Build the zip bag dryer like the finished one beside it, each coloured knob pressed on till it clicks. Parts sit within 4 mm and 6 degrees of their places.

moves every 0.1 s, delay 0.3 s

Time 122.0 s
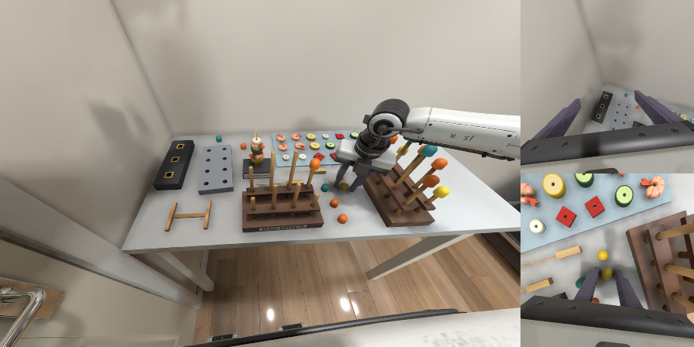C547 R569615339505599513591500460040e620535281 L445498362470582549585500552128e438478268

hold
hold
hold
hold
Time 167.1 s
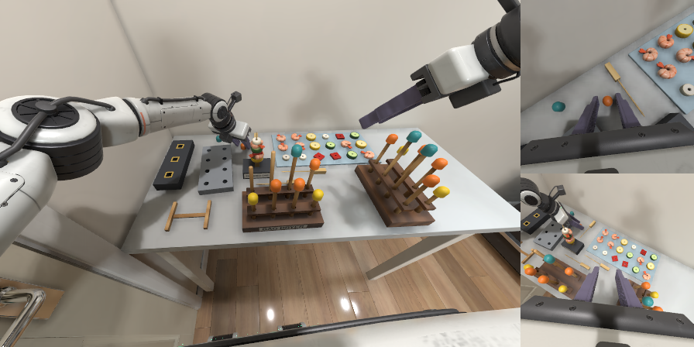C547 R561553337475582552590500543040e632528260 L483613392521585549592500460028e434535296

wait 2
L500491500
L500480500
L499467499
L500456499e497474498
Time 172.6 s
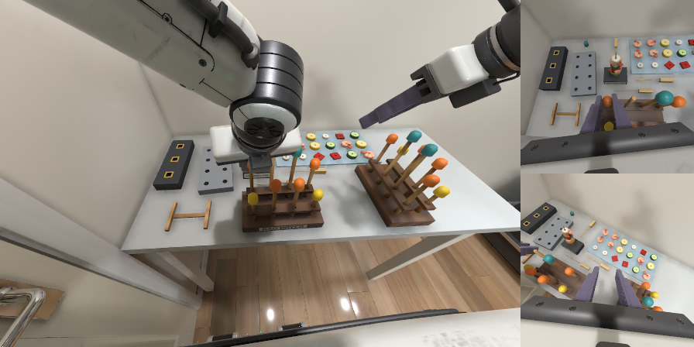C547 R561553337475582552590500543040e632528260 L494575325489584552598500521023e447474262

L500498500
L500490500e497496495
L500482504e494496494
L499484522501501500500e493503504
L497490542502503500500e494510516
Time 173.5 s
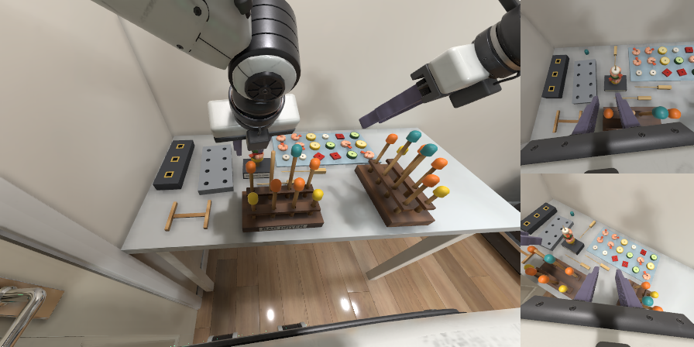C547 R561553337475582552590500543040e632528260 L493568337490584554598500519040e443477267

L488499552503503500500
L483499551503503500500e487528522
L479498548503504500500e484528520
L474498546503504500500
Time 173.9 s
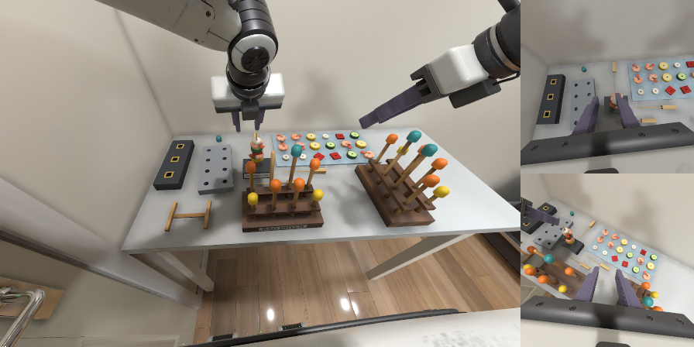C547 R561553337475582552590500543040e632528260 L490568360493582556599500514040e440488278

L469499543504504500500
L466499539504503500500
L464501537503503500500
L464506536503503500500
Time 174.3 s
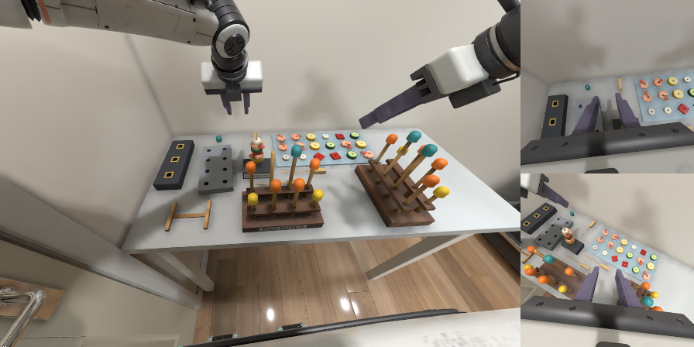C547 R561553337475582552590500543040e632528260 L479567381496580559600499508040e433500286

L466518532503503501500e493525509
L471529527502503501500e497527509
L480540519502502500500e497527508
L489547511e498527507
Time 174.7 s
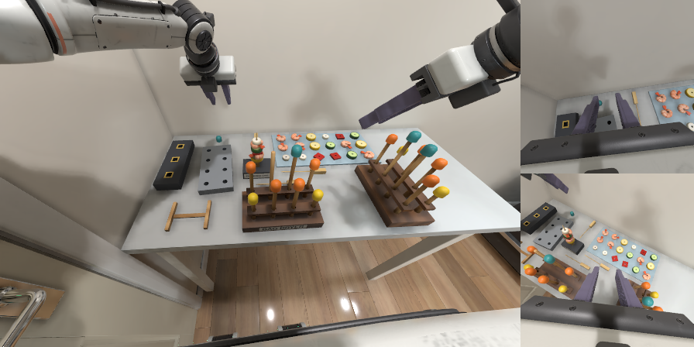C547 R561553337475582552590500543040e632528260 L463570398499578562600499503040e428511290

L495551505e498531506
L499549502e500530505
L500539500
L501526499
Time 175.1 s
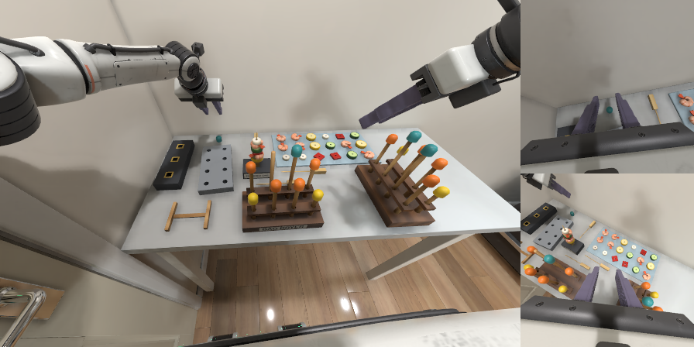C547 R561553337475582552590500543040e632528260 L455588405500577564600500501040e427524294

L501513500
L501504500
hold
hold
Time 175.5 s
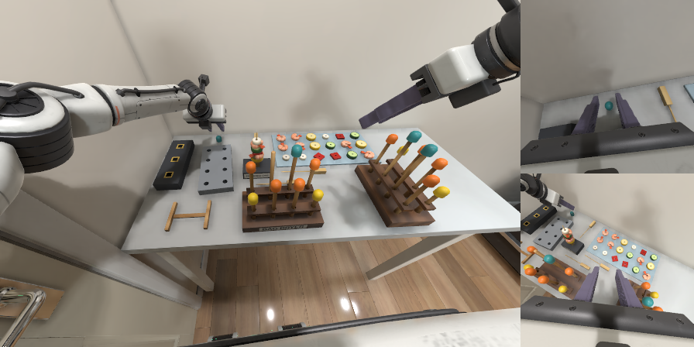C547 R561553337475582552590500543040e632528260 L455604405500577564600500501040e428532295

L499509500
L499518500
L500521500e500516500
L500518500
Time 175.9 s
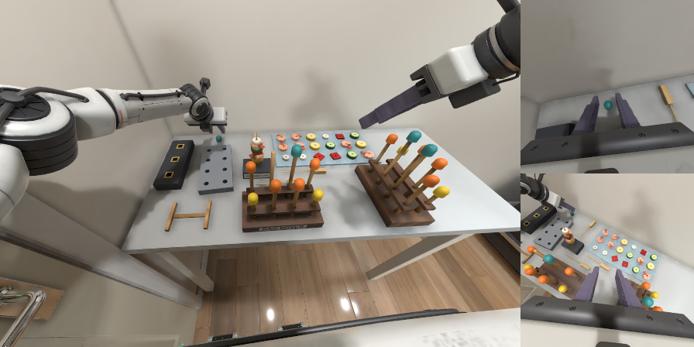C547 R561553337475582552590500543040e632528260 L455604405500577564600500501040e428533295

L499512500
hold
hold
L499499500500500500460
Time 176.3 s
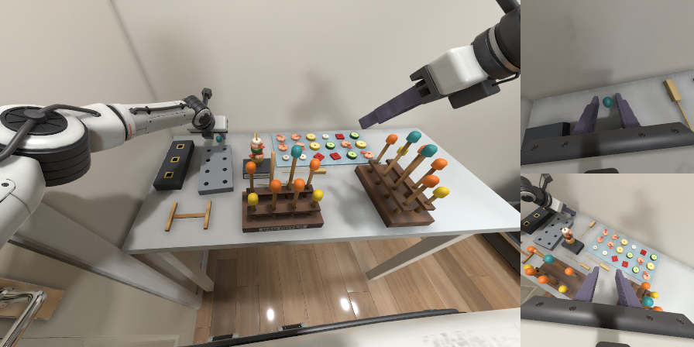C547 R561553337475582552590500543040e632528260 L455613405500577564600500501040e429539295

L499500500
hold
hold
hold
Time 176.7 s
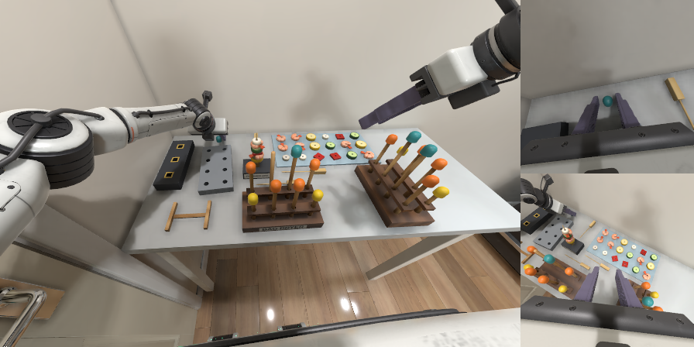C547 R561553337475582552590500543040e632528260 L455613405500577564600500501040e429539295

hold
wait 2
L500490500
L500477500
L500462500
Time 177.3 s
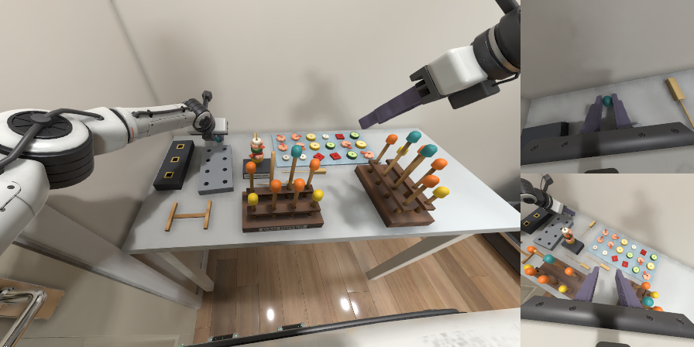C547 R561553337475582552590500543040e632528260 L455613405500577564600500501023e429539295

L501453499
L503448498e497469496
L508449496
L518453492500499500500
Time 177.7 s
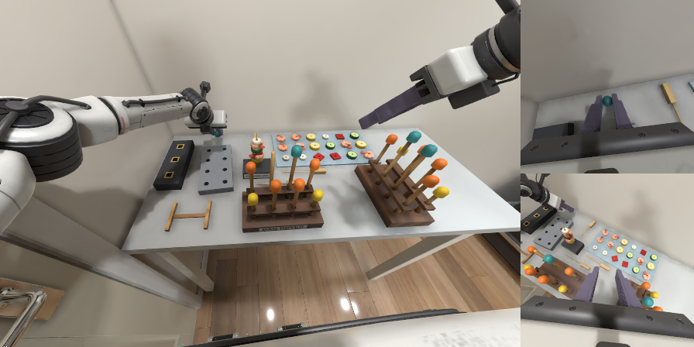C547 R561553337475582552590500543040e632528260 L455601405500577564600500501023e426530294

L527459488500498500500
L535468484500497501500
L540477480500497500500
L542481475500497500500e518478494
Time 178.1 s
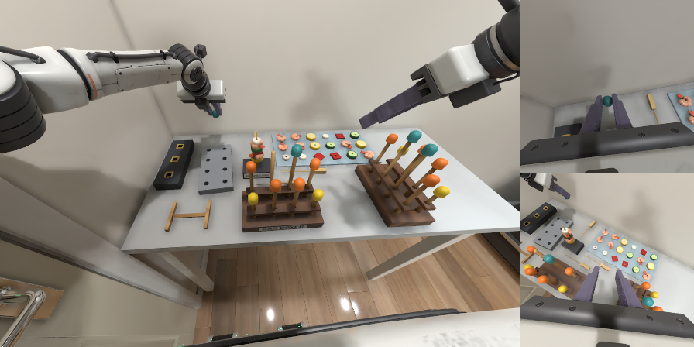C547 R561553337475582552590500543040e632528260 L461579402499577564600500502023e428517292

L539482471500497500500e517476492
L534483465499497500500e512475490
L530483461499497500500e508474488
L524483457500497500500e503473486
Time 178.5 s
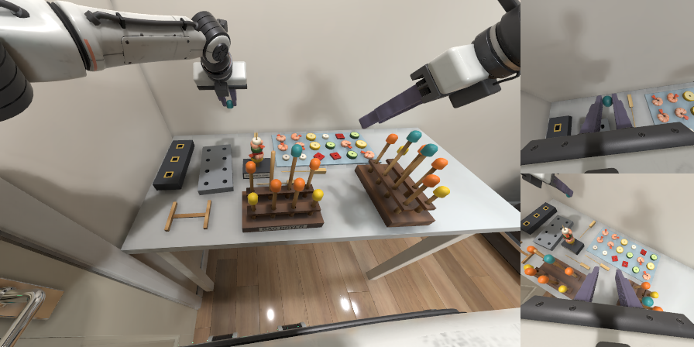C547 R561553337475582552590500543040e632528260 L478568392496576564600500507023e436507290

L519483454499497500500e500474485
L516482453499497500500e500475483
L516483453499497500500e502476482
L516483453499497500500e504477482
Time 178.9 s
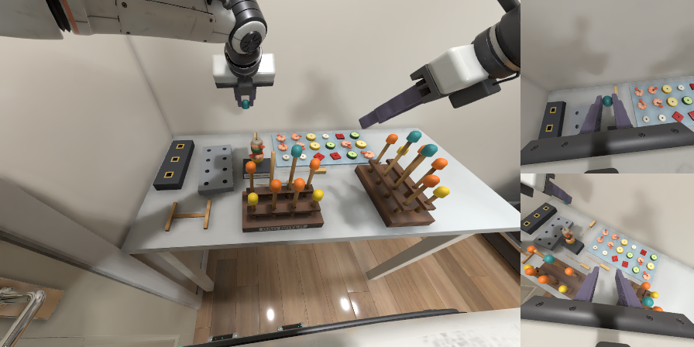C547 R561553337475582552590500543040e632528260 L491561374493576565599500511023e437495283

L516483453499497500500e506479482
L516483453499497500500e507480482
L516484453499497500500e508482482
L515490454499497500500e510485483
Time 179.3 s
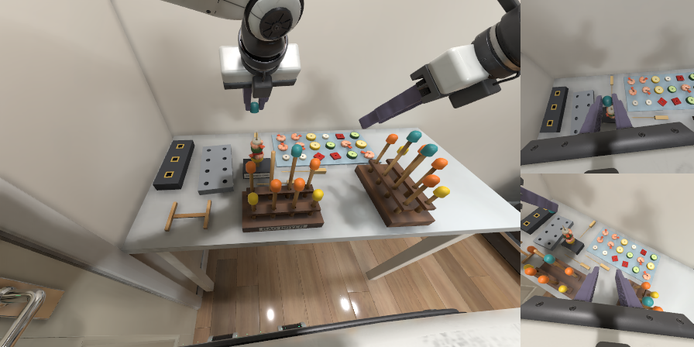C547 R561553337475582552590500543040e632528260 L498553353490576564599500516023e439485275

L514500458499498500500e511489486
L510512470499498500500
L506522483
L504524492
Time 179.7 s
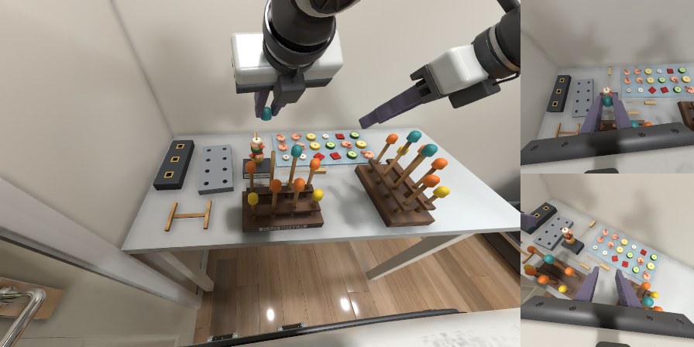C547 R561553337475582552590500543040e632528260 L503547335487576563598500520023e442479269

L501520498
L500512499
hold
hold
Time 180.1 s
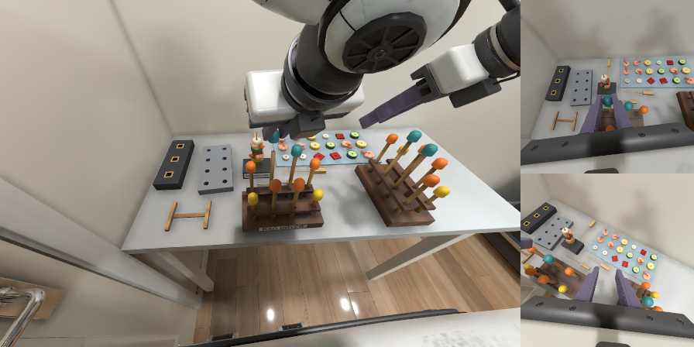C547 R561553337475582552590500543040e632528260 L507556325486577563598500521023e447479269

L500500501
hold
hold
L501505500
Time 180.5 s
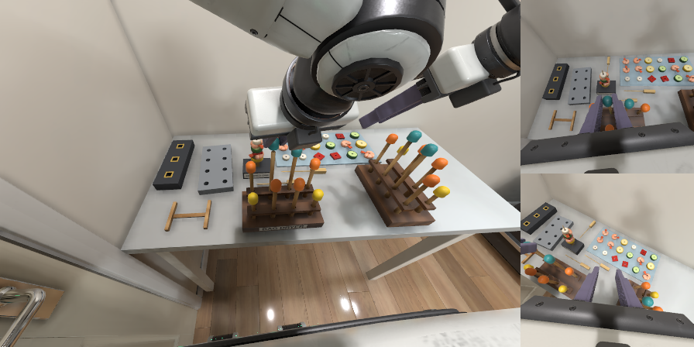C547 R561553337475582552590500543040e632528260 L507558325486577562598500521023e447479269

L501510501
L500511501
L500508500
hold
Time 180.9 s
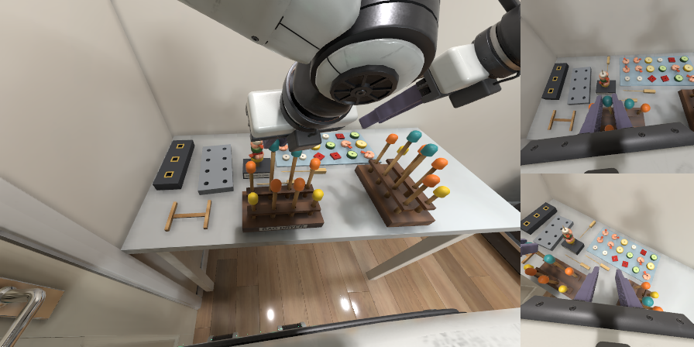C547 R561553337475582552590500543040e632528260 L507560326486577563598500521023e448480270

hold
hold
L500500500
L500496500e500497497
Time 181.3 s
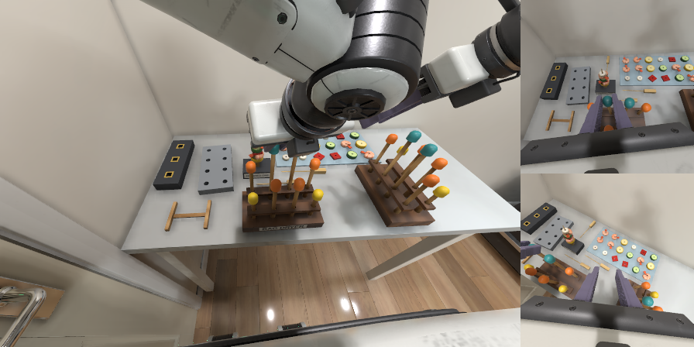C547 R561553337475582552590500543040e632528260 L507561326486576563598500521023e448480271

L500491501
L499490500
L499494499
L500498500
hold
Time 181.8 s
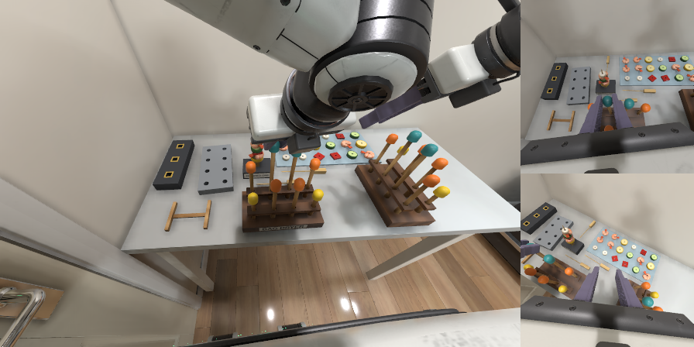C547 R561553337475582552590500543040e632528260 L507559326486577562598500521023e447479269

hold
L501505499
L501510498
L501511498
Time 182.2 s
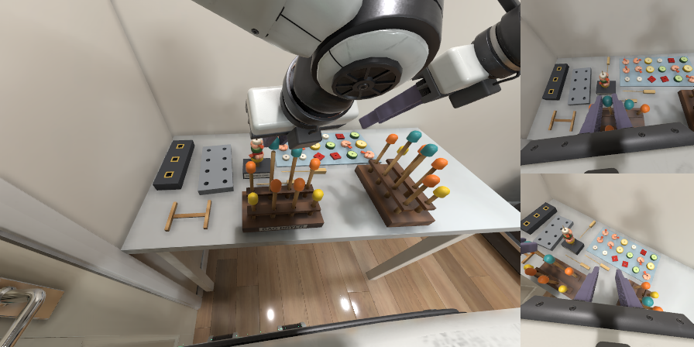C547 R561553337475582552590500543040e632528260 L507558326486577562598500521023e447479269

L500508499
L500504500
hold
hold
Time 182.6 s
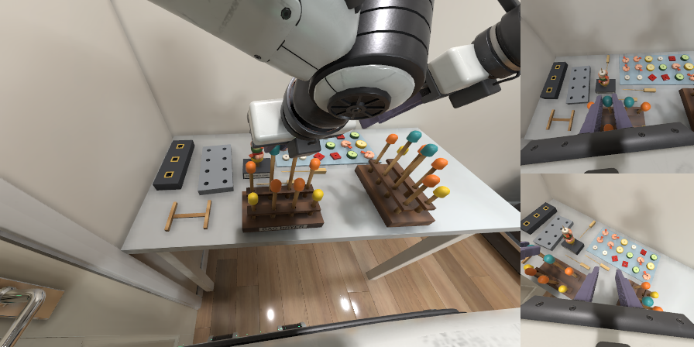C547 R561553337475582552590500543040e632528260 L507562325486577563598500521023e448480270

L499502500
L499505500
L500506500
L501507500
L500509499
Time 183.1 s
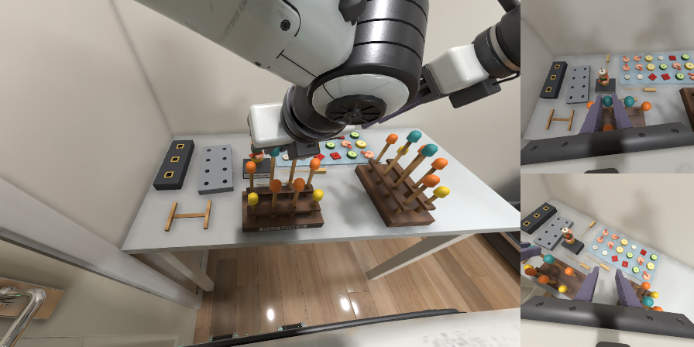C547 R561553337475582552590500543040e632528260 L507562325486577562598500521023e449480270

L499512499499500500500
L499514499
L500516499
hold
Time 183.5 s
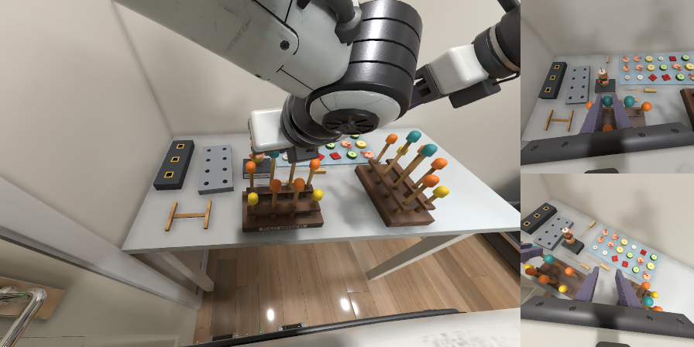C547 R561553337475582552590500543040e632528260 L507564326486576564598500522023e449481271

hold
hold
L499511498
L498507498
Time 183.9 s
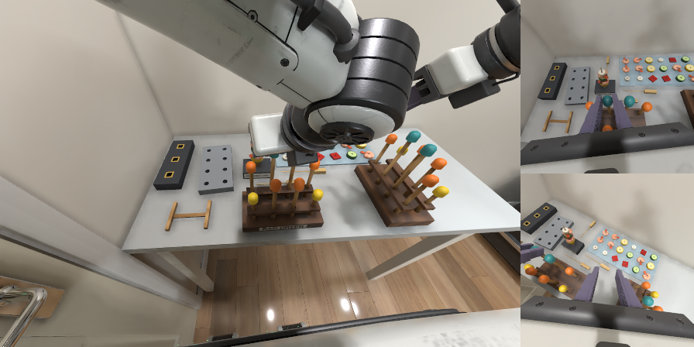C547 R561553337475582552590500543040e632528260 L507564326486574565598499522023e450481271

L498504499
L499501499497500500517e499499499
hold
hold
hold
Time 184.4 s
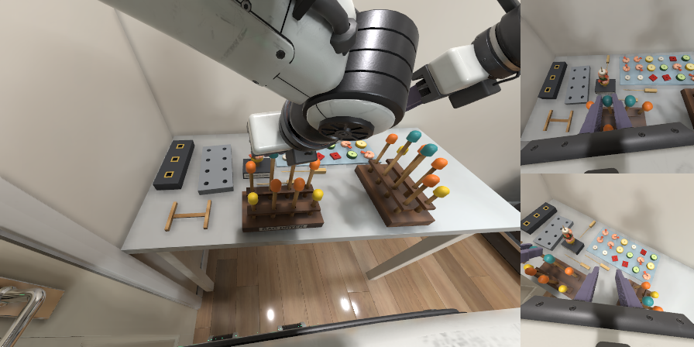C547 R561553337475582552590500543040e632528260 L507564325486576564598500522023e449481270

hold
L500499500
L500498500
L500491500
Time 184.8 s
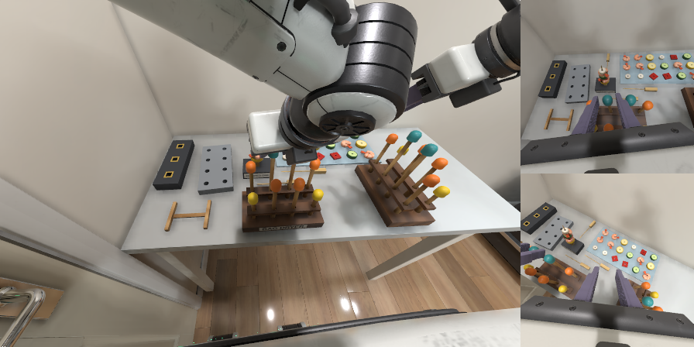C547 R561553337475582552590500543040e632528260 L507564325486577563598500522040e449481270

L498483502500500500540
L489479512
L478479524
L471482531
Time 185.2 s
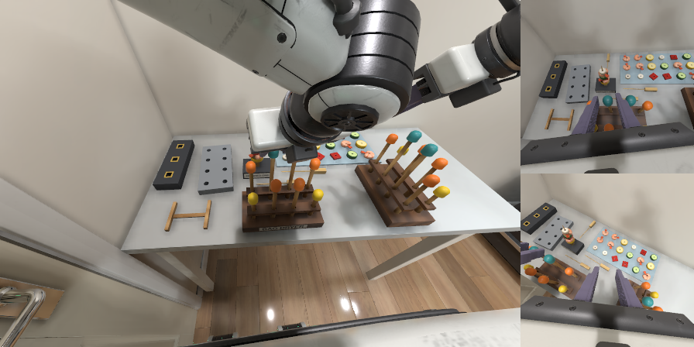C547 R561553337475582552590500543040e632528260 L507561325486577563598500521040e448480270

L469485534e474502502
L469487534e476503501
L470487533e478505502
L476490526
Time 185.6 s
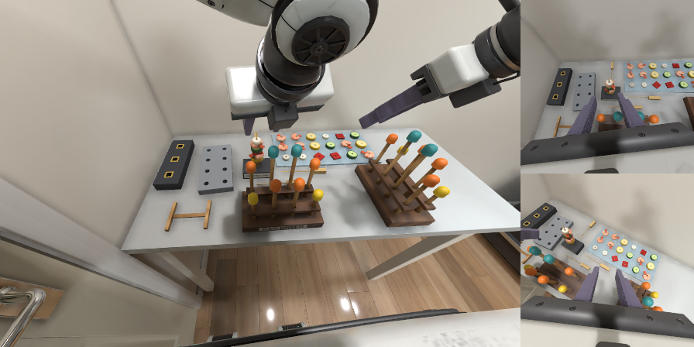C547 R561553337475582552590500543040e632528260 L497553336486577562598500522072e436480271

L484493517
L493497508
hold
L500500500
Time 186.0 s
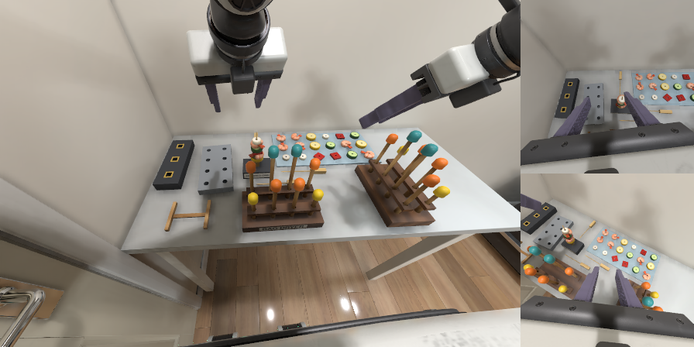C547 R561553337475582552590500543040e632528260 L485548349486577562598500522080e429482272

hold
hold
hold
hold
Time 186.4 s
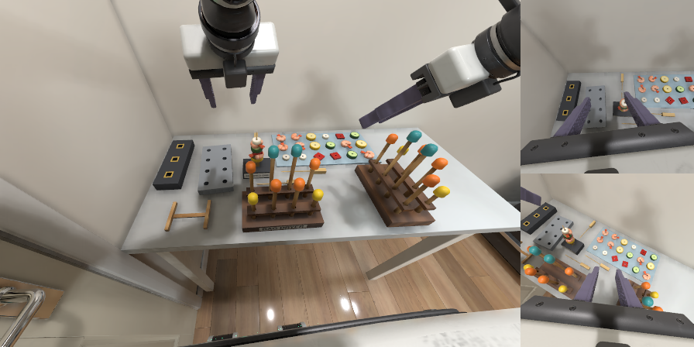C547 R561553337475582552590500543040e632528260 L484547350486577562598500522080e428482272

hold
hold
hold
hold
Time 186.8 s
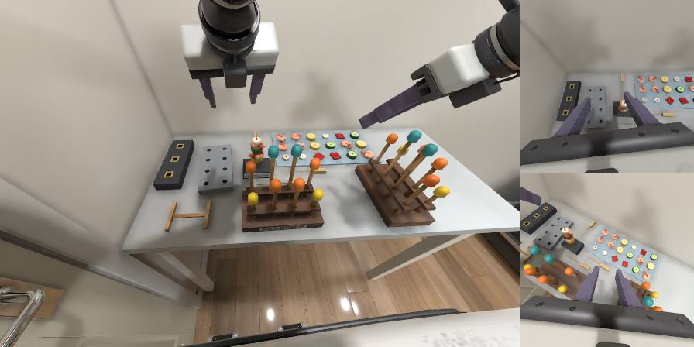C547 R561553337475582552590500543040e632528260 L484547350486577562598500522080e429482272

hold
hold
hold
hold
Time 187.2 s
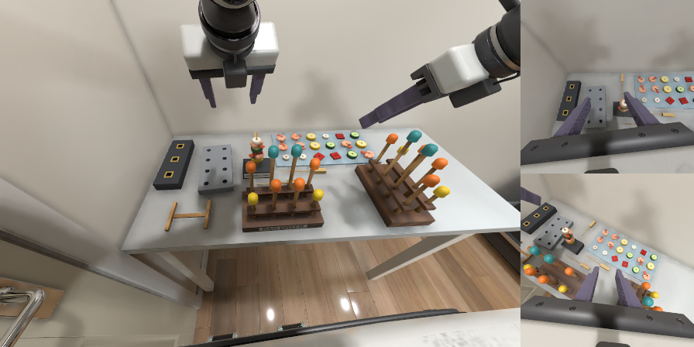C547 R561553337475582552590500543040e632528260 L484547350486577562598500522080e429482272

done
